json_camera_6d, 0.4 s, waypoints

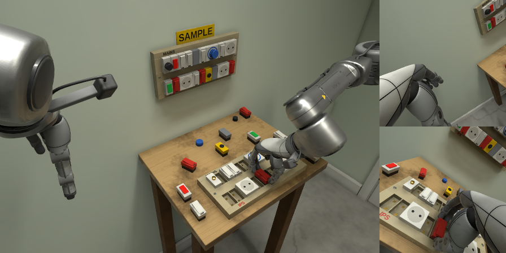R 215 137 742, -1 81 59, -54 -50 68, 40, tips 14 23 134, 26 79 135, 7 79 135, -12 47 60. L -202 60 412, 3 80 60, 56 49 -67, 104, tips 9 10 133, 25 -112 135, 6 -113 135, -11 -113 131. Base. Camera 605, -2 -80 -60
{"right": {"position": [0.215, 0.137, 0.742], "rotation": [-0.841, 0.313, -0.441, -0.541, -0.497, 0.679], "gripper": 0.040, "thumb": [0.014, 0.023, 0.134], "index": [0.026, 0.079, 0.135], "middle": [0.007, 0.079, 0.135], "ring": [-0.012, 0.047, 0.060]}, "left": {"position": [-0.202, 0.060, 0.412], "rotation": [0.829, -0.352, 0.433, 0.558, 0.486, -0.673], "gripper": 0.104, "thumb": [0.009, 0.010, 0.133], "index": [0.025, -0.112, 0.135], "middle": [0.006, -0.113, 0.135], "ring": [-0.011, -0.113, 0.131]}, "base": [0.000, 0.000, 0.000]}

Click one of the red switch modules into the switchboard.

{"right": {"position": [0.215, 0.150, 0.750], "rotation": [-0.841, 0.313, -0.441, -0.541, -0.495, 0.680], "gripper": 0.025, "thumb": [0.017, 0.054, 0.124], "index": [0.024, 0.062, 0.131], "middle": [0.007, 0.063, 0.130], "ring": [-0.011, 0.046, 0.060]}, "left": {"position": [-0.202, 0.059, 0.413], "rotation": [0.829, -0.351, 0.434, 0.558, 0.486, -0.673], "gripper": 0.104, "thumb": [0.009, 0.010, 0.133], "index": [0.025, -0.112, 0.135], "middle": [0.006, -0.113, 0.135], "ring": [-0.011, -0.113, 0.131]}, "base": [0.000, 0.000, 0.000]}
